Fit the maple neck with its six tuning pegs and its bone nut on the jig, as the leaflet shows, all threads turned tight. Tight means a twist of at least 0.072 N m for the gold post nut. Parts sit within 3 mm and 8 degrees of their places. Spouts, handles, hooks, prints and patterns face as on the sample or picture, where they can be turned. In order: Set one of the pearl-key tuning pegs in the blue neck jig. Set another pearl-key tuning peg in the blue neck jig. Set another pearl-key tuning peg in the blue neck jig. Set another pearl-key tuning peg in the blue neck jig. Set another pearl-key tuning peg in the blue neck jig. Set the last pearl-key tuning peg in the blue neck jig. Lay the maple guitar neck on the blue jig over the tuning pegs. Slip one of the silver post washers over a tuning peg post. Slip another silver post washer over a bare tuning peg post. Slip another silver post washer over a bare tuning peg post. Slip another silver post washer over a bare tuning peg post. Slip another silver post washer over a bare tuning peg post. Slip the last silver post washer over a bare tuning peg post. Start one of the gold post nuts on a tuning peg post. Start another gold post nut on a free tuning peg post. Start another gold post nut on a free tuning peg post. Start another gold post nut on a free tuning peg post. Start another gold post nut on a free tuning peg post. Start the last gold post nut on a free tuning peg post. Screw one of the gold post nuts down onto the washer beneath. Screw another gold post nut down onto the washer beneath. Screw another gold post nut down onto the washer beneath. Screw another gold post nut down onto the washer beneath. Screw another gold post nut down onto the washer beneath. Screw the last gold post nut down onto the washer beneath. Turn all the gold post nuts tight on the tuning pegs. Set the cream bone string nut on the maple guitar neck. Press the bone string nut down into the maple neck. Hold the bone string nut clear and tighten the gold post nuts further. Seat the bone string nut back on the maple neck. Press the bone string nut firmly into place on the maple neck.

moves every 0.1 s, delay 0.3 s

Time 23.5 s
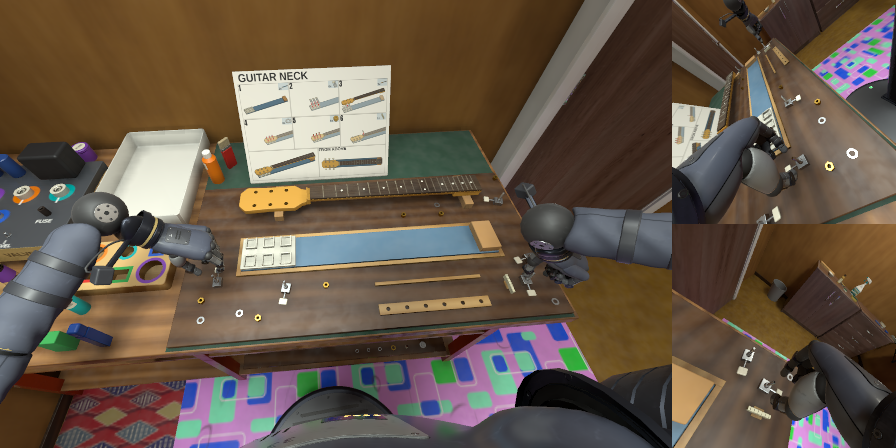C553 R610640319500600500600500500016t515525624i515569625m506544575r490541566l479539560e632551270 L430640324500600500400500490017t515475624i515431625m506456575r490460566l479461560e382601251 E491554

hold
R501506500 L500506500500499500500
R502512501500499500500 L501513499
R502520501 L503520499500499500500
R503524502500499500500 L503524499500498500500
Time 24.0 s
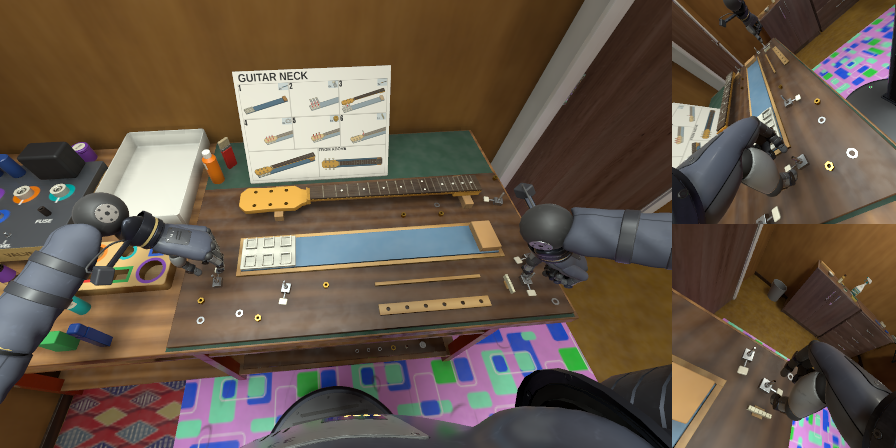C553 R610640319500600500600500500016t515525624i515569625m506544575r490541566l479539560e632551271 L430640324500600500401500490017t515475624i515431625m506456575r490460566l479461560e382601251 E491554

R503522501e496508507 L502522499
R501516501e497508505 L501517499
R500511500e498506503 L501511500
R500507500e499504501 L500508500
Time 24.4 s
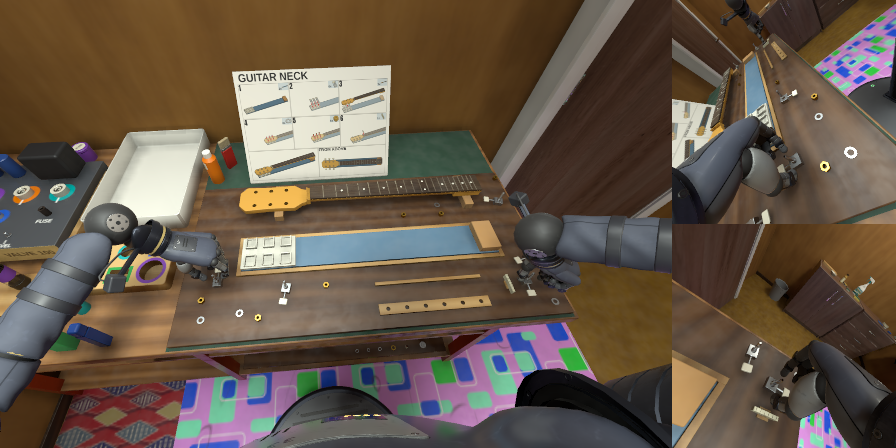C553 R611649320500600500600500501016t515525624i515569625m506544575r490541566l479539560e631554274 L431650323500600500401500487017t515475624i515431625m506456575r490460566l479461560e384604249 E491554

R500506500e499502502 L500508500
hold
hold
hold
